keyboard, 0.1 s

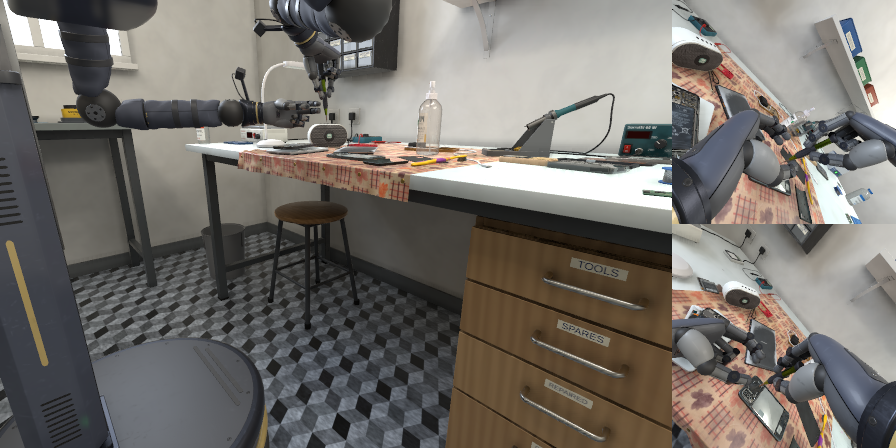R -32 -70 947, 18 97 17, 46 -24 86, 5, tips 15 35 124, 24 54 125, 6 56 125, -10 43 56, -22 42 51. L -68 -36 974, 85 0 -53, -53 0 -85, 35, tips 15 -22 124, 24 -72 125, 6 -72 125, -10 -40 66, -22 -39 59. Base. Camera 856, 0 29 96, 100 0 0

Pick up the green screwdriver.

R> x5 L> a13 r1 w8 x1
